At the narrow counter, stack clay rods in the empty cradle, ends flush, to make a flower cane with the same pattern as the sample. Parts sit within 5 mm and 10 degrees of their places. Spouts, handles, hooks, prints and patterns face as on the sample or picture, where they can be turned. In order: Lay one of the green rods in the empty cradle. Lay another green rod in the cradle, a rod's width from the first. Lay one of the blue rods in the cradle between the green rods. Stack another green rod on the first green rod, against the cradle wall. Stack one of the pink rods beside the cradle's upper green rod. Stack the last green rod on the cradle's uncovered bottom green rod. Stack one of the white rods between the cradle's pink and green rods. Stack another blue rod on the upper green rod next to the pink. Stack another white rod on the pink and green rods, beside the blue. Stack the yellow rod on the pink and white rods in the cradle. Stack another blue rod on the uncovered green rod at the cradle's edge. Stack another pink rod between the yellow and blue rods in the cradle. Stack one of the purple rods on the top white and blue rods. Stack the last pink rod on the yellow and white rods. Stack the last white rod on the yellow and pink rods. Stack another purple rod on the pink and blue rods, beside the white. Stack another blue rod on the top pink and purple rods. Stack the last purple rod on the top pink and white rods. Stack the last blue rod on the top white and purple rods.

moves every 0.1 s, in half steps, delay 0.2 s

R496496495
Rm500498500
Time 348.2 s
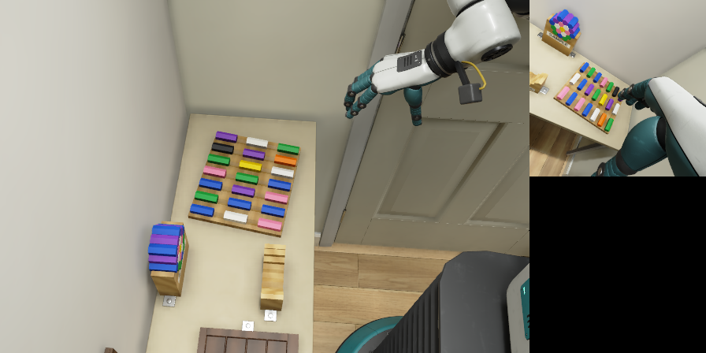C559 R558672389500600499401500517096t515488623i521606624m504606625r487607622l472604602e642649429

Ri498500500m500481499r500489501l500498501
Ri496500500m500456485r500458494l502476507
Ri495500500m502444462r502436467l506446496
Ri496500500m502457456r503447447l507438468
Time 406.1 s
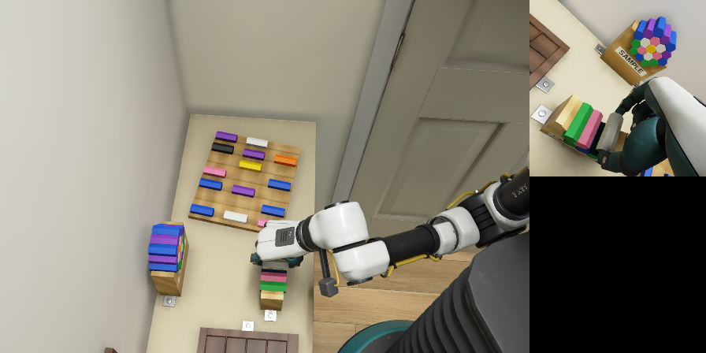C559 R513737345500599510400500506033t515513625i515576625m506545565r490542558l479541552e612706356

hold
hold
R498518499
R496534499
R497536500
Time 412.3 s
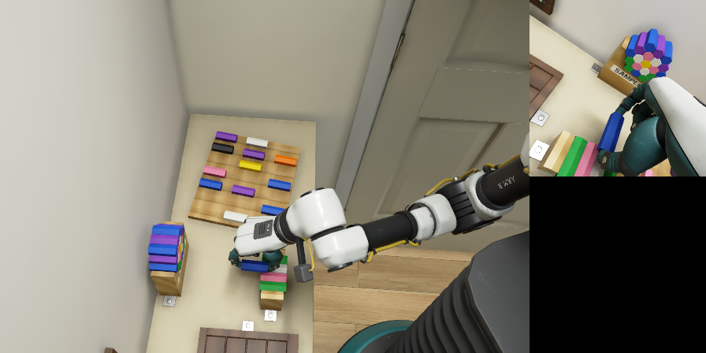C559 R504733341499600495400499509032t515514624i515577625m506544565r490541558l478541552e604706360

R516502482500498500500
hold
hold
hold
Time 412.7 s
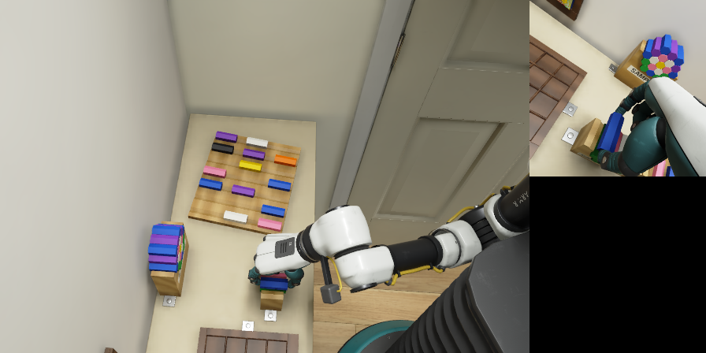C559 R512733333499600495400499506032t515514624i515577625m506544565r490542558l478541552e612707349

hold
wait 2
R501498496
hold
hold
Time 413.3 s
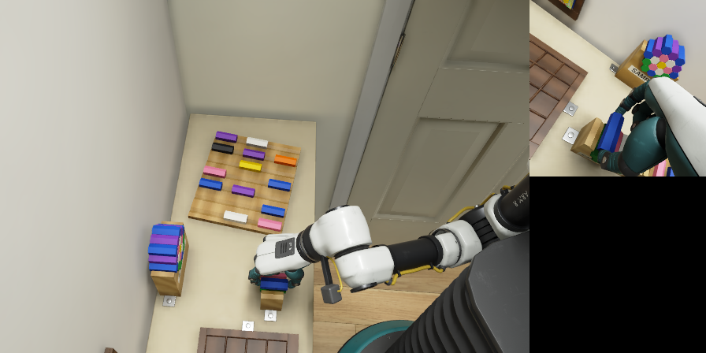C559 R512733333499600495400500506032t515514624i515577625m506544565r490542558l478541552e611707349

hold
R498518499
R498534499
R500536500
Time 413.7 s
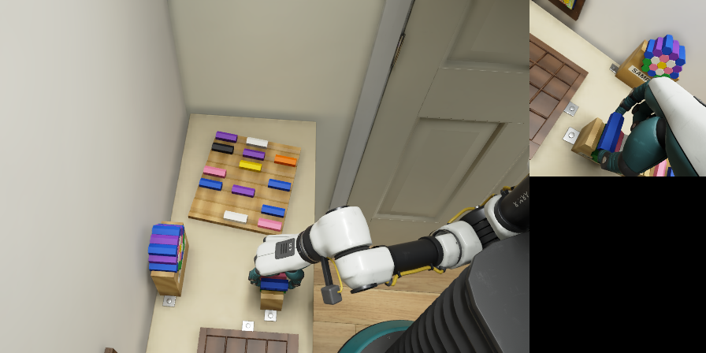C559 R512733333499600495400500506032t515514624i515577625m506544565r490542558l478541552e612707349

R500522500t500506500i500494500r500501499
R500510497t500502500i500498500r500501500
Rt500499500i500501500r500499500
R500498497t500497500i500503500r500499500
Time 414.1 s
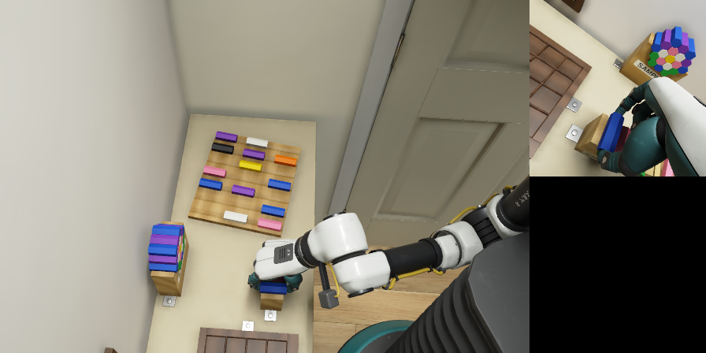C559 R512740334499600495400500506033t515513624i515578625m506544565r490542558l478541552e613707349

Rt500495500i500505500
Rt500494500i500507500m500499504r500500503l500500502
Rt500497500i500505500m500500506r500500504l501498505
Rm500499507r500499503l500499504
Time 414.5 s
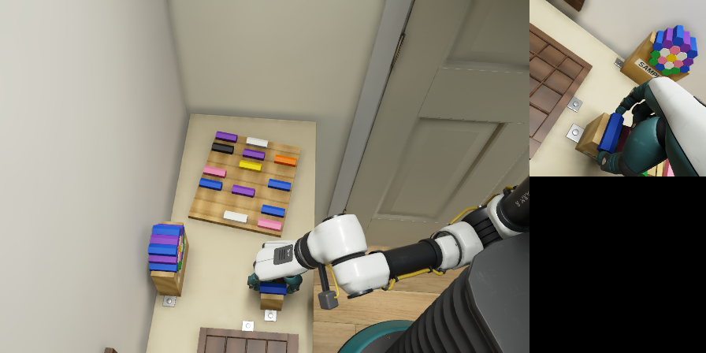C559 R512740333499600495400500506038t515510624i515582625m506544565r490541558l478541552e613707349

R501496498m500500505r500500502
R501486498m500500504r500500502l500500502
R500474500r500500502
R495456506r500500502
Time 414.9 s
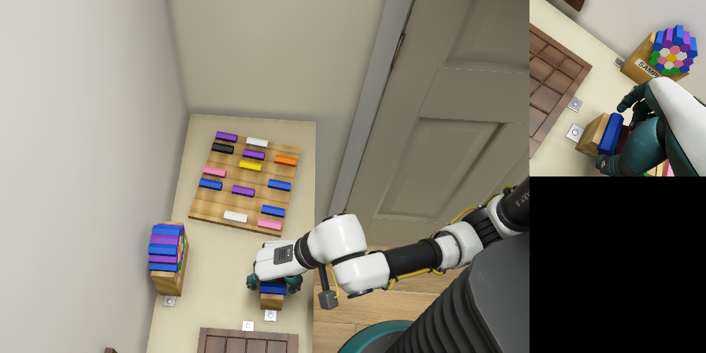C559 R512740333499600495400500506042t515508624i515585625m506543572r490541562l478540556e613707349

R490450520501502498500r500500502l500500501
R478466546501506498500r500500502
R469494572498508499500l501500501
R462516587498508499500
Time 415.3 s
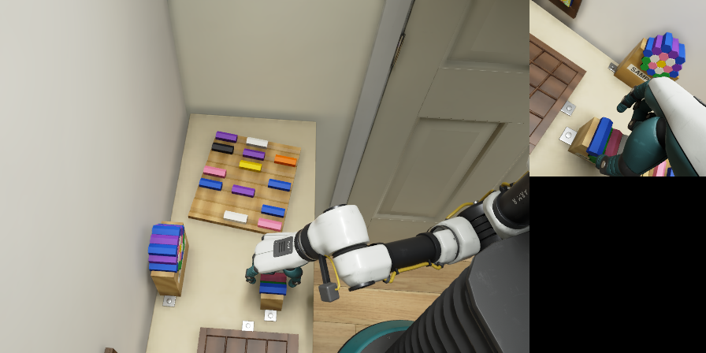C559 R510732336499600495400500507042t515508624i515585625m506544574r490541564l478540558e608706356

R463522590500508500500r500500501
R462524587502508501500l500499501
R462524587502510501500
R464524585500510500500
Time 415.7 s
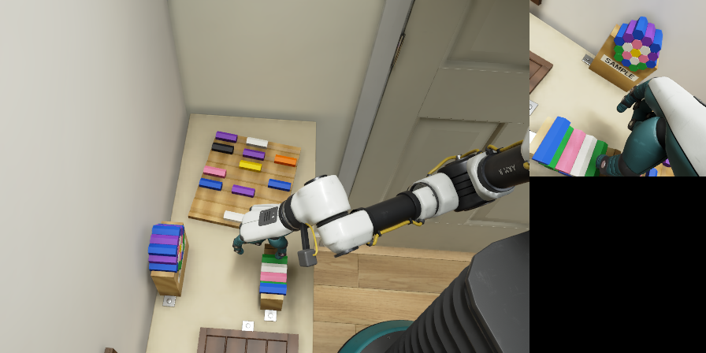C559 R503735354500600495401500512042t515508624i515585625m506544574r490541566l479540559e602698380

R462526584500508500500
R464528578500506500500
R471528566502506501500
R482528544502506501500
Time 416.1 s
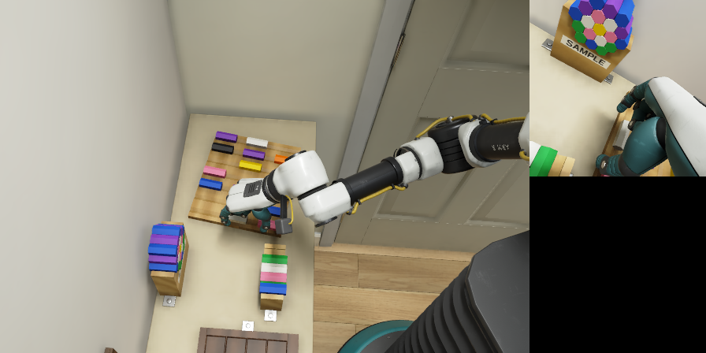C559 R496740370500600495402501518042t515508624i515585625m506544574r490541566l478539560e598692389

R490526523
R495516506
hold
hold
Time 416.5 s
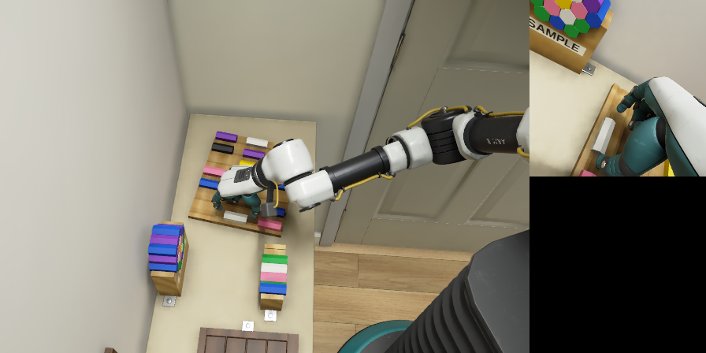C559 R492746380499600495402501521042t515508624i515585625m506544574r490541566l478539560e595690391

hold
R503516500
R504532498t500505500i500495500
R502532497
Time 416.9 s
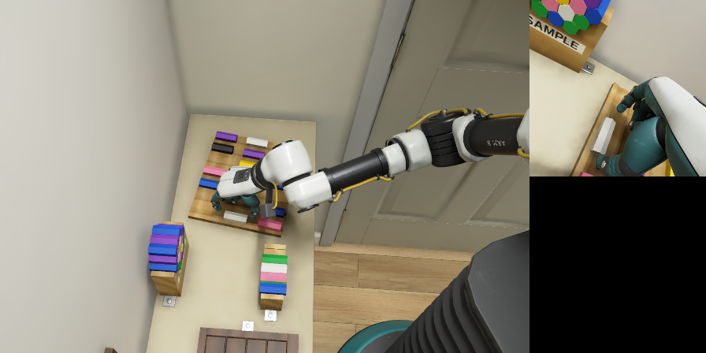C559 R491747380499600495402500521042t515508624i515585625m506544574r490541566l478539560e595691390

R500522497
R498512499t500504500i500495500
Ri500495500
R501498498t500503500i500495500
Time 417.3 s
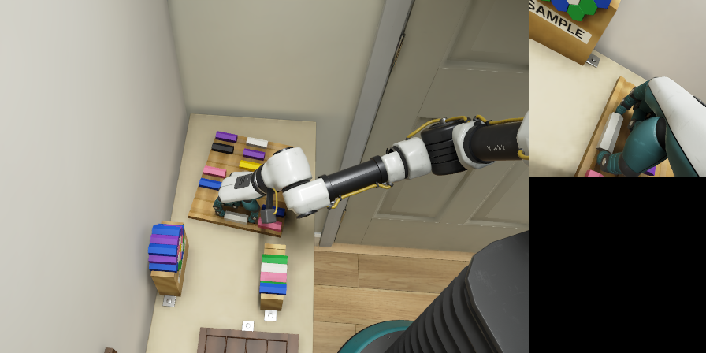C559 R492754380499600495402500521035t515512624i515581625m506544574r490541566l478539560e595693386

R501496498t500501500i500498500
R501486498t500506499i501494499m500500498r500500498l501500498
R501470498t500507499i501493499m500500497r500500497
R502446494t500508499i501492499m500500497l501500497
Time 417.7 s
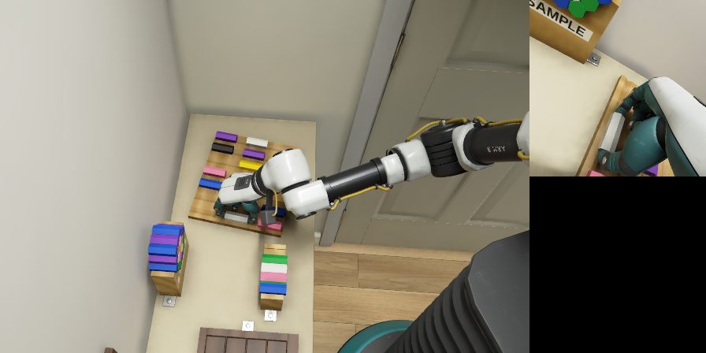C559 R492754380499600495402500521033t515513624i515578626m506544574r490541566l478539560e595693386

R506430485500498500500m500500497r500500497l501500497
R522430457500494500500m500500497r500500497
R537440428500492500500m500500497l500500498
R545458406500490500500m500500497r500500497l500500498
